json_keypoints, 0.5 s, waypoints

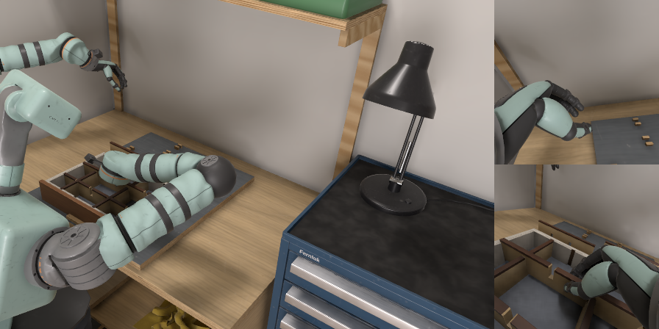R 477 65 78, 0 51 -86, 99 12 7, 2, tips 13 31 105, 17 46 105, 4 45 105. L 703 303 235, 21 -51 -84, -93 -38 0, 22, tips 13 -22 105, 18 -57 105, 3 -57 105. Base. Camera -238 -817 839, 72 46 -52, 58 -81 8
{"right": {"points": [476.7, 4.3, 181.4, 465.5, 63.7, 77.2, 487.6, 66.3, 78.7], "thumb": [13.0, 30.7, 104.8], "index": [17.3, 46.2, 104.8], "middle": [4.2, 45.2, 104.9]}, "left": {"points": [677.7, 363.6, 334.8, 683.3, 294.8, 234.5, 722.1, 310.6, 234.6], "thumb": [12.6, -22.1, 104.8], "index": [18.1, -56.8, 105.5], "middle": [3.4, -56.5, 105.5]}, "base": [0.0, 0.0, 0.000]}

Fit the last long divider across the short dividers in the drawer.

{"right": {"points": [476.7, 4.3, 169.1, 466.6, 63.9, 64.9, 486.4, 66.2, 66.3], "thumb": [13.0, 35.7, 102.8], "index": [17.3, 43.2, 103.8], "middle": [4.2, 43.2, 103.9]}, "left": {"points": [677.9, 363.3, 334.7, 683.5, 294.6, 234.2, 722.6, 310.5, 234.4], "thumb": [12.7, -21.9, 104.8], "middle": [3.4, -56.6, 105.4]}}
